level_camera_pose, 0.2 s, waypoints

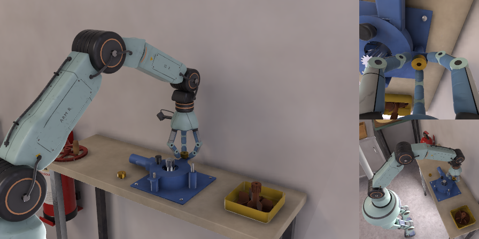R 17 534 1221, 0 100 0, 84 0 54, 33, tips 0 -24 146, 21 13 146, -21 13 146. Base. Camera 606, 0 32 95, 100 0 0
R504633555500600500584500554033t500500500i500500500m500500500 B500500500

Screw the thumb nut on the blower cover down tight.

R504633555500600500512500599033
